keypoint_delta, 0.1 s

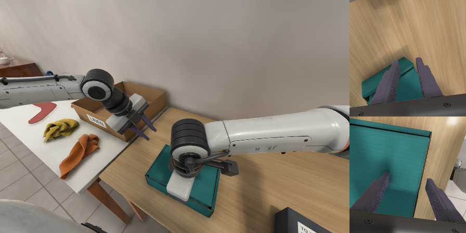R 37 413 164, 5 99 11, -41 13 -90, 74. L -104 351 340, 32 91 25, 60 -40 69, 34. Base. Camera 509, 0 61 79, 100 0 0

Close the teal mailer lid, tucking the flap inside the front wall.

R505508512487514470490491477 B500500500
